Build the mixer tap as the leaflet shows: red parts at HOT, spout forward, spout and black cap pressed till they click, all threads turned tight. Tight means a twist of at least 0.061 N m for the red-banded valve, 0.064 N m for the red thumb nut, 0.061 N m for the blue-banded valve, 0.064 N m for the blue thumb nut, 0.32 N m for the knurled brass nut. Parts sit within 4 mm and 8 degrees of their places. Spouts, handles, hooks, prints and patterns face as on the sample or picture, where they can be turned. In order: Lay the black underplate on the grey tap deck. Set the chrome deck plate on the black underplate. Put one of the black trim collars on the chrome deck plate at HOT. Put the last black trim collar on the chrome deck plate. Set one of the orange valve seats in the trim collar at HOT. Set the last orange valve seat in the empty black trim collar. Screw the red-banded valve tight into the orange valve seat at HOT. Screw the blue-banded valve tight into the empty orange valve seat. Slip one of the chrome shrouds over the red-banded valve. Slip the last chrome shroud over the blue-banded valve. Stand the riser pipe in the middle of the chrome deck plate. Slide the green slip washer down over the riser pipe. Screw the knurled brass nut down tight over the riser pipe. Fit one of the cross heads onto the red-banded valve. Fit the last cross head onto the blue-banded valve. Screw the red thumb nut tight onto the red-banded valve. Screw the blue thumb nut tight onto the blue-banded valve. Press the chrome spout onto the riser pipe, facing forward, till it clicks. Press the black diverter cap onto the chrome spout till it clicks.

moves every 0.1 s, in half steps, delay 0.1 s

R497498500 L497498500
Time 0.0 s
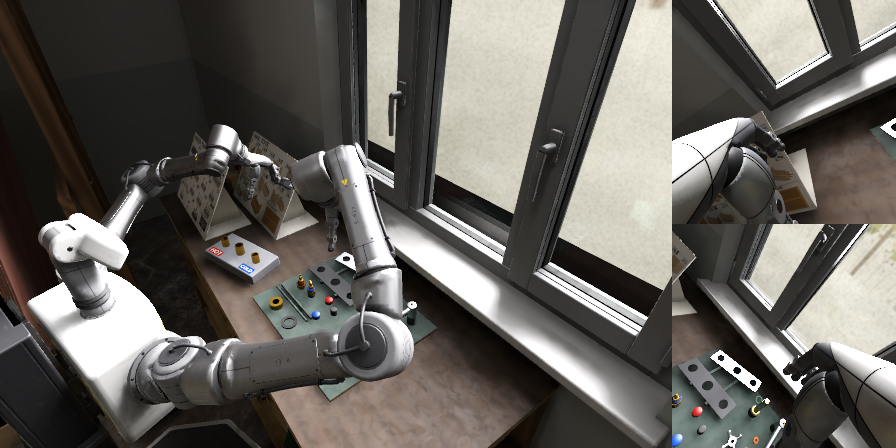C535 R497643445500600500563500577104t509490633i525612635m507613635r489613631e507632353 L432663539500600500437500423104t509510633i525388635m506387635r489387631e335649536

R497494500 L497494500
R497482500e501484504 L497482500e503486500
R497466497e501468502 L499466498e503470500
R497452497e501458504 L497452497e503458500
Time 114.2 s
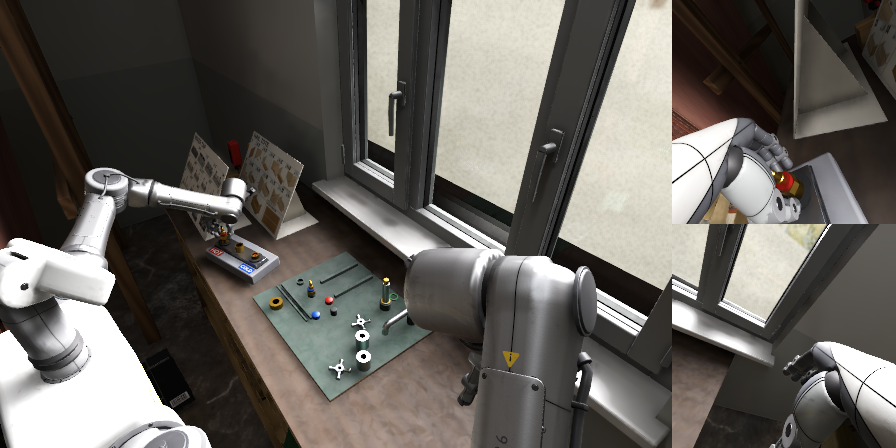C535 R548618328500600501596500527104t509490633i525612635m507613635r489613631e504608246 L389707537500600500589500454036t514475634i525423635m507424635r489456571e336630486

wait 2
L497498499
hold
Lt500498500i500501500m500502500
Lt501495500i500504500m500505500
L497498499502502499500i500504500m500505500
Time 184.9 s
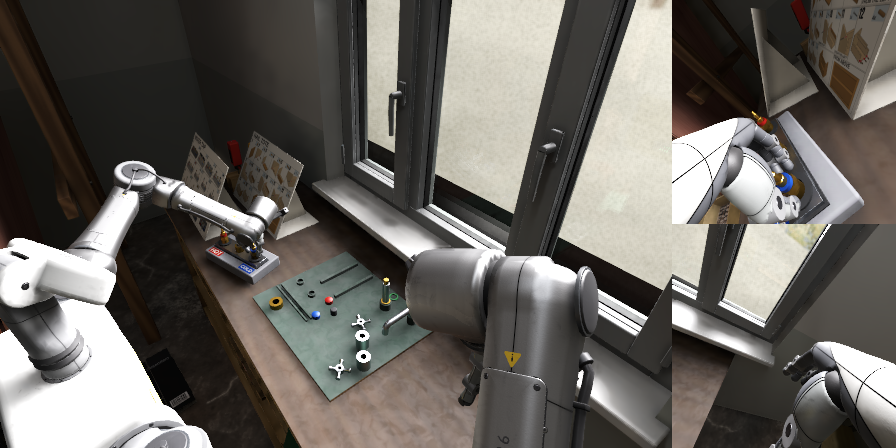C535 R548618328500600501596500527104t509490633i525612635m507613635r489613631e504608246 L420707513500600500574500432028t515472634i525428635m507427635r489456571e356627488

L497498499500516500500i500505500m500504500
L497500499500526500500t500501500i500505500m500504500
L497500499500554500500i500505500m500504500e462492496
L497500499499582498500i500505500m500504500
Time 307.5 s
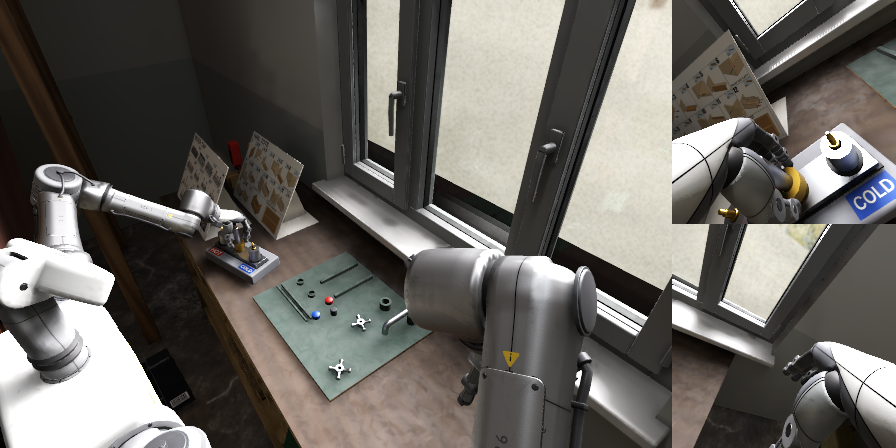C535 R548618328500600501596500527104t509490633i525612635m507613635r489613631e504608247 L404706525499600500428499431035t514476634i526424635m507424635r489456563e312619474

L498498501499562498500
L496498502500556500500
L498498501500554500500
L499498498500556500500e517522516
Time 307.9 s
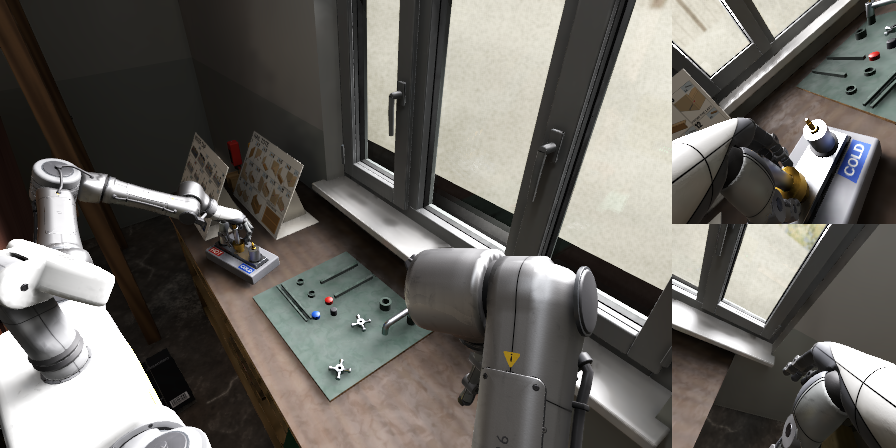C535 R548618328500600501596500527104t509490633i525612635m507613635r489613631e504608247 L404706525500600501403500475035t514476634i526423635m507425635r489455563e315616475

L499498498498568501500
L499498498498580501500
L501498497497592499500t500496499i499506499
L500498496497600499500
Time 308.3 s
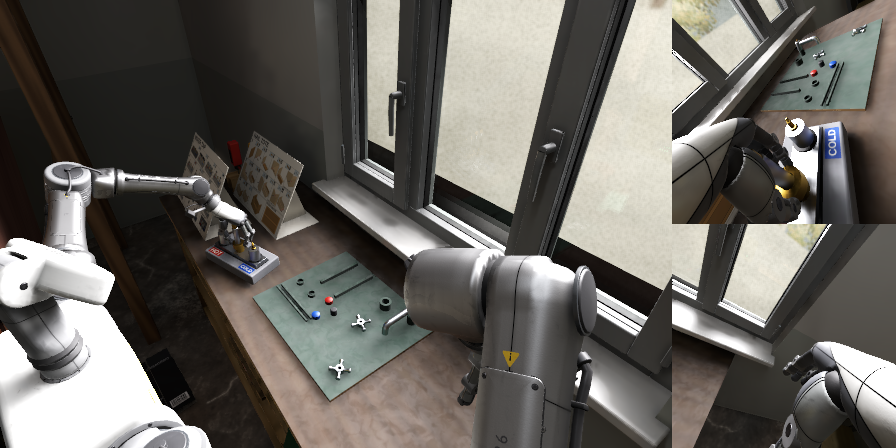C535 R548618328500600501596500527104t509490633i525612635m507613635r489613631e504608246 L404706526500600502403499523035t514475634i526423635m507424635r489455563e323624480

L498498496498602501500
L498498496498604501500
L498498496497604504500e611536530
L497498499499604503500
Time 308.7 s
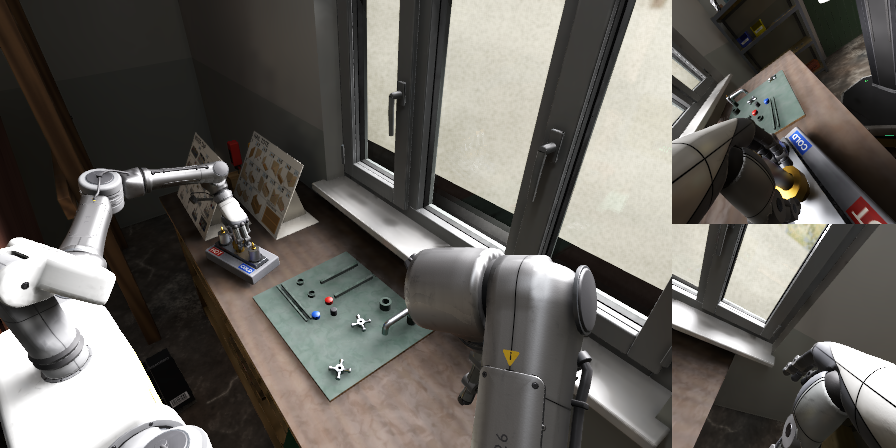C535 R548618328500600501596500527104t509490633i525612635m507613635r489613631e504608246 L404706525501600501455500589035t514476634i526423635m507424635r489455563e341632487

L497498499499604503500e599520511
L497498499500604504500
L497498499502604504500e572506505
L497498499502602504500
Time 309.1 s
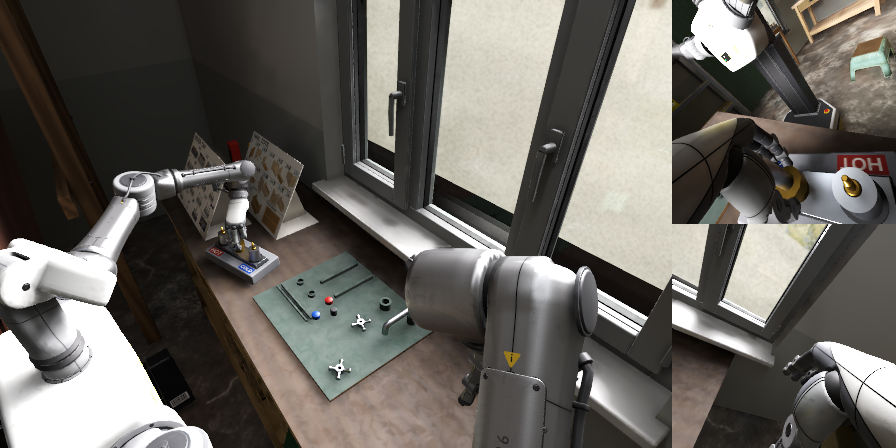C535 R548618328500600501596500527104t509490633i525612635m507613635r489613631e504608247 L404706525502600500522500598035t514475634i526423635m507424635r489455563e357635489

L497498499502572504500t500496499
L498498501499530503500t500495499
Lt500495499
L496498502501500502500t500495499
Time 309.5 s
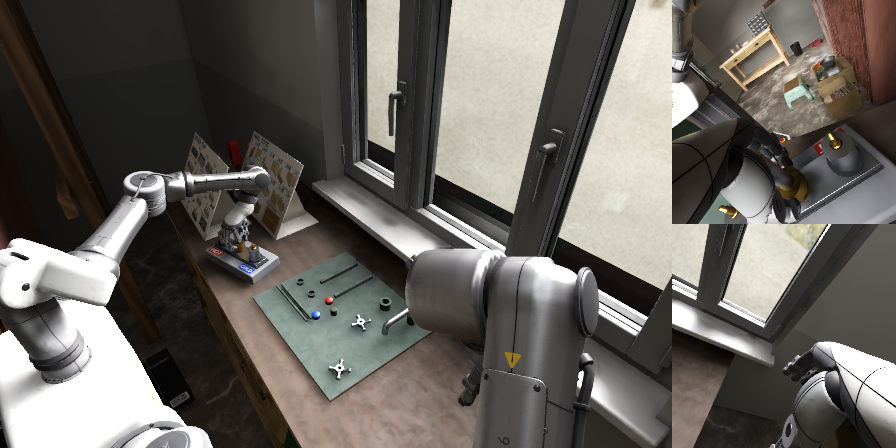C535 R548618328500600501596500527104t509490633i525612635m507613635r489613631e504608246 L404706525501600499560500580035t514475634i526423635m507424635r489455563e360635489

L497498499500500500500t500496500
hold
hold
hold
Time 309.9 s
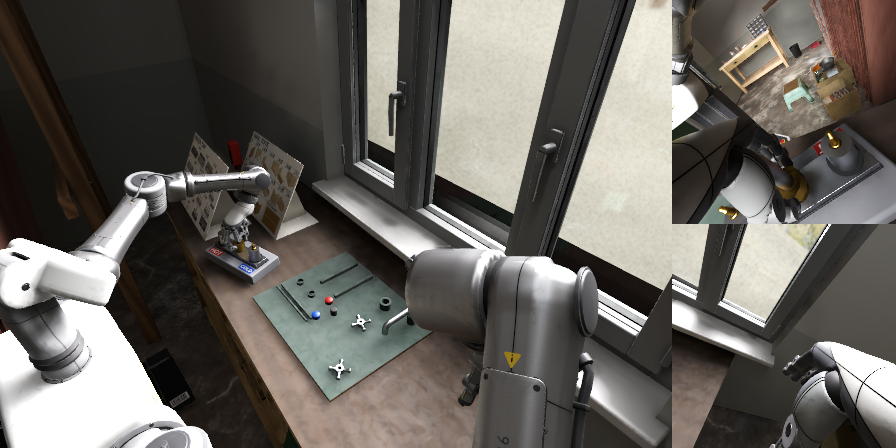C535 R548618328500600501596500527104t509490633i525612635m507613635r489613631e504608246 L404706525501600499560500580035t514475634i526424635m507424635r489455563e360635489

hold
hold
Lt500495499
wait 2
L497498499500502500500t500497500i499503500m500501500
L496498500503506501500t500499500i500501500
Lt500501500i500499500m500499500
L497498499500498500500
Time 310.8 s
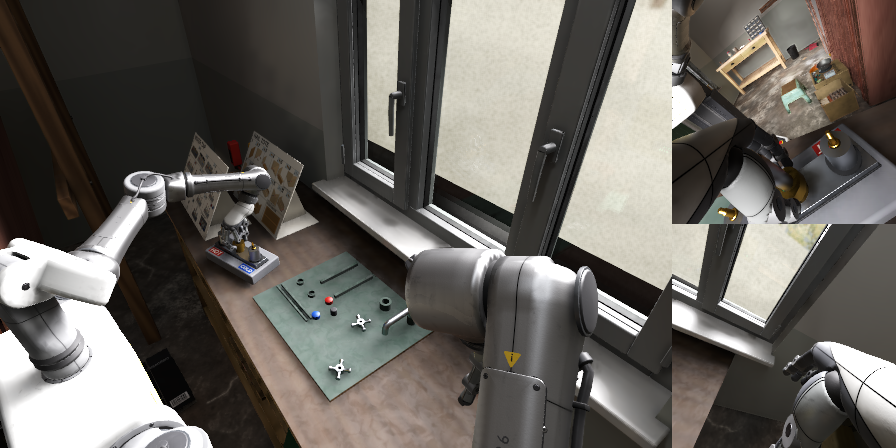C535 R548618328500600501596500527104t509490633i525612635m507613635r489613631e504608246 L404706525500600500562500578037t514476634i526423636m506423635r489455563e360635489

L497500499500480500500t500501500i500499500m500499500
L497500499500458500500t500501500i500498500m500499500
L496498497500430500500t499504500i500496500m500496500
L496498497500408500500t499505500i500495500m500495500r500501504e470496499
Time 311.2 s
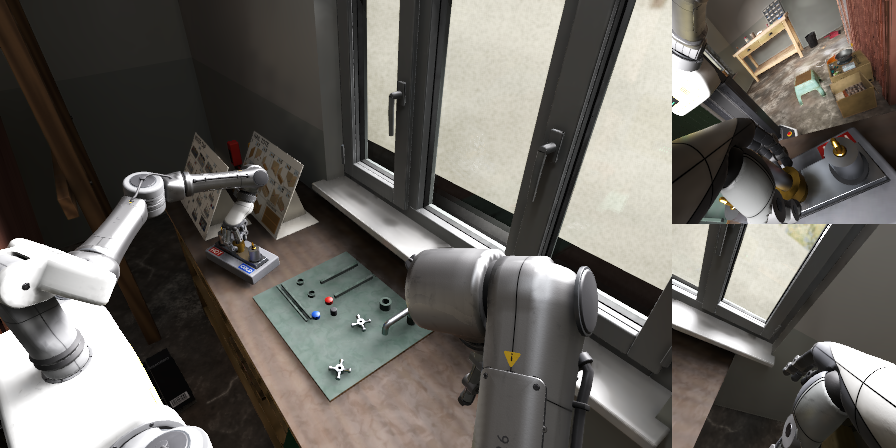C535 R548618328500600501596500527104t509490633i525612635m507613635r489613631e504608247 L404706525500600501535500594041t514478634i526420636m507421635r489455563e358636489

L497498499499398498500r500501506
L497498499499396498500r500501506
L496498497499396498500m500499500r500501504e419482489
L496498497501396497500r500501503
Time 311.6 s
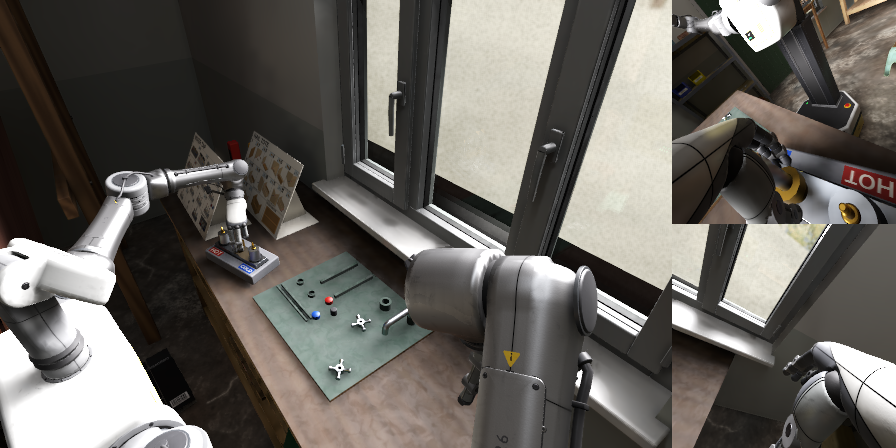C535 R548618328500600501596500527104t509490633i525612635m507613635r489613631e504608246 L404706525499600500460499592049t513482634i526417636m507417636r489456569e344633487

L499496498501396497500
L499496498501396497500e411464470
L498498496501398497500
L498498496501400497500
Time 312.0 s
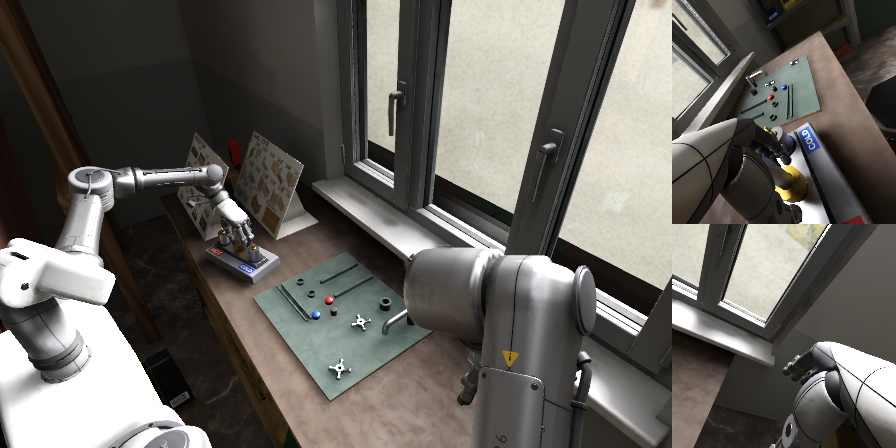C535 R547618328500600501596500527104t509490633i525612635m507613635r489613631e504608247 L404706525498600500404498527049t513482634i526417636m507417636r489457571e324625481

L498498496501414497500e449462470
L499498498501430497500
L499498498501436497500
L501498497504440498500
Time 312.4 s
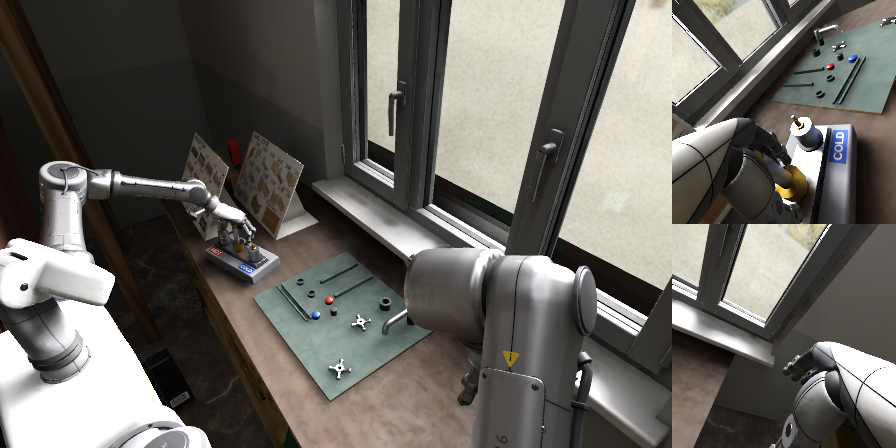C535 R548618328500600501596500527104t509490633i525612635m507613635r489613631e504608247 L404706526499600499404499473049t513482634i526417636m507417636r489457571e315618476

L500498496504444498500
L501498493501444497500e490498494
L501500493501442497500
L503498496502432499500
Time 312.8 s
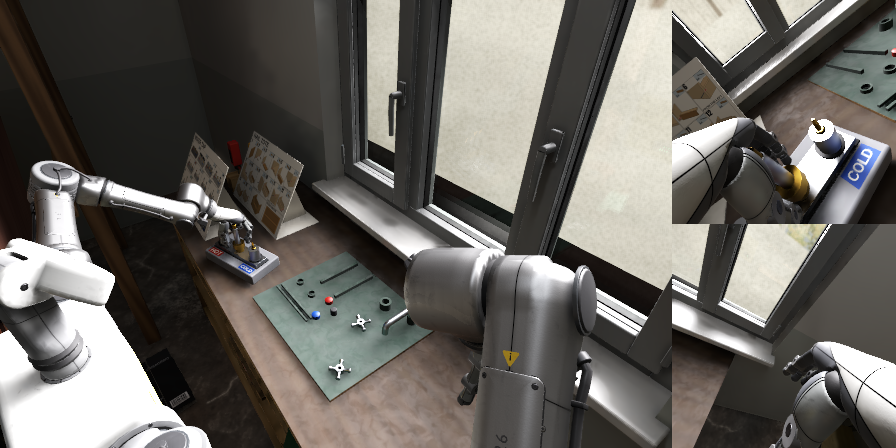C535 R547618328500600501596500527104t509490633i525612635m507613635r489613631e504608247 L404706525499600500420499440049t513482634i526417636m507417636r489457571e312618474

L500500500502418499500
L502498499502408499500
L502498499502400499500
L500498500500396500500e573506535
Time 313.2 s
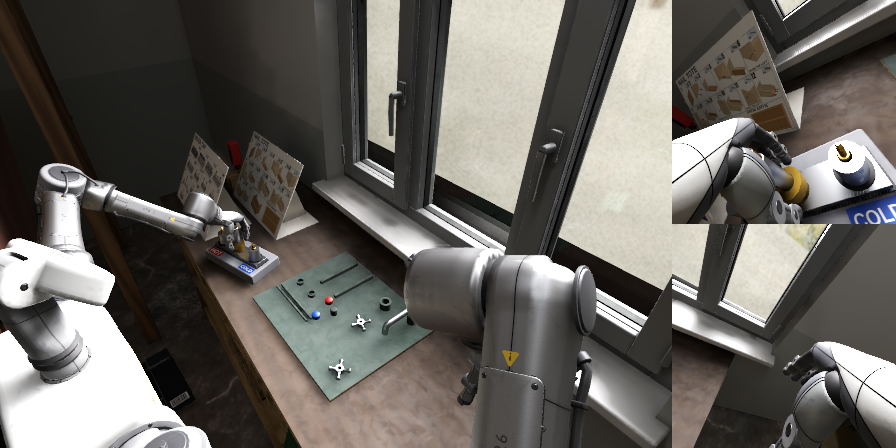C535 R547617328500600501596500527104t509490633i525612635m507613635r489613631e504608247 L404706525500600500476500403049t513482634i526417636m507417636r489457571e317621477

L499498498500396500500
L501496497501396502500
L498500496499396503500e600506530
L498500496497398504500
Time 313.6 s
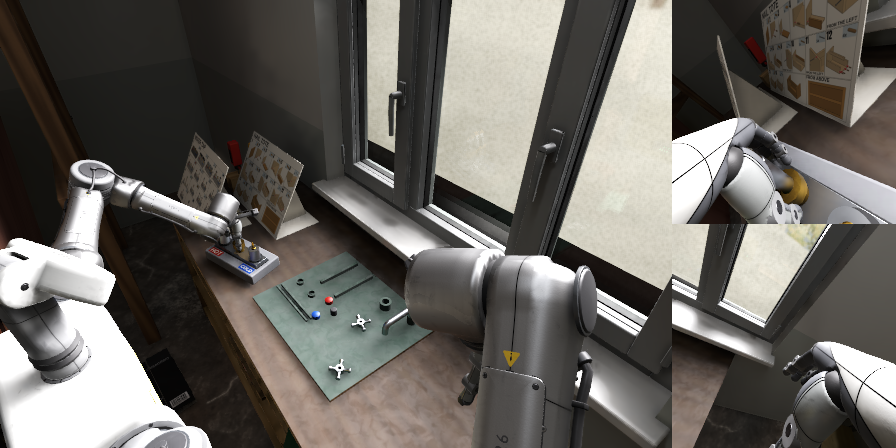C535 R548618328500600501596500527104t509490633i525612635m507613635r489613631e504608247 L404706526502600500560499420049t513482634i526417636m507417636r489457571e335622484

L499498498497398504500
L500498496499428503500
L502498495499470503500
L498498496
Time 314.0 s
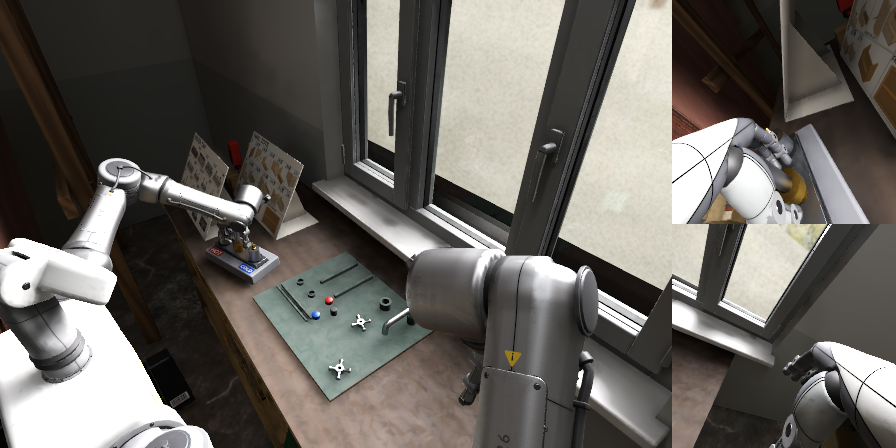C535 R548618328500600501596500527104t509490633i525612635m507613635r489613631e504608246 L404706525501600501587500451049t513482634i526417636m507417636r489457571e347624487

hold
Lt500499500i500501500m500501500
Lt501495500i500505500m500505500
L500498500i500506500
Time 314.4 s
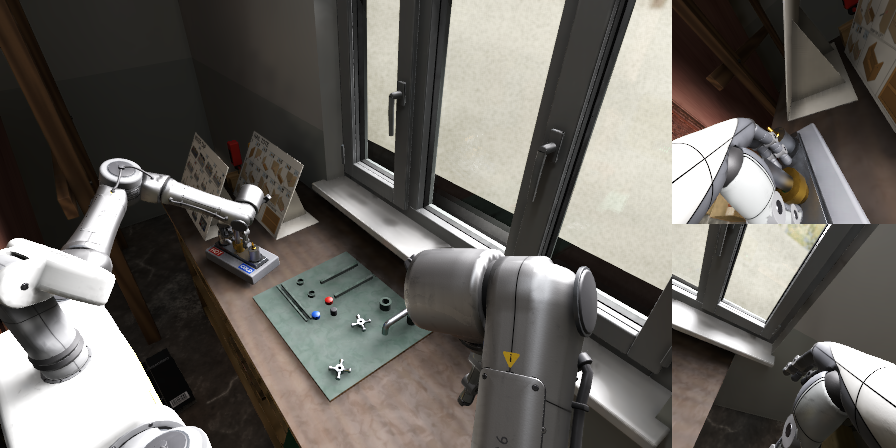C535 R548618328500600501596500527104t509490633i525612635m507613635r489613631e504608246 L404706525500600500587500451046t513481634i526418636m507418636r489457571e348624487

L500498500500504500500t501495500i500506500m500505500
L497498499500506500500t501496500i500506500m500505500
L497498499500506500500t501496500i500506500m500505500
L497498499500506500500t500501500i499501500m500506500e502494499
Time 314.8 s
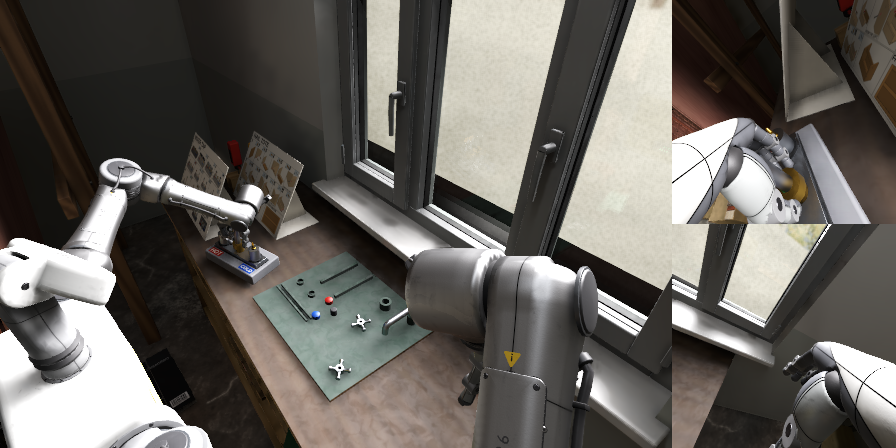C535 R548618328500600501596500527104t509490633i525612635m507613635r489613631e504608246 L404706525500600500586500448036t514477634i526425636m507424636r489457571e347624487

L499500498500514500500t500496499i499503499m500502499
L499500498500524500500t501492499i499504499m500502499r500499497
L499500498499552498500t501493499r500500497
L498500501499584498500t500493499r500500497
